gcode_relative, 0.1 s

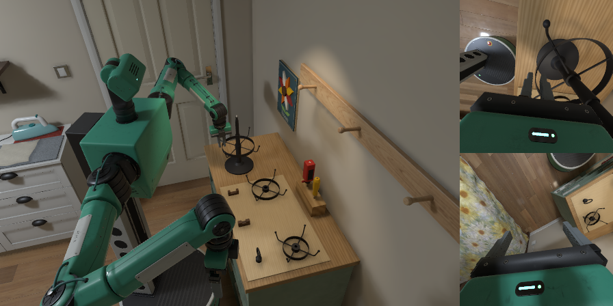R 477 -484 472, 0 -1 -100, 0 100 -1, 110. L 298 443 174, 1 2 -100, 93 37 2, 16. Base. Camera 603 -915 1195, -15 77 -62, 99 15 -6

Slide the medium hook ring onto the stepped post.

T2 G91 G1 X0.9 Y-1.4 Z24.2
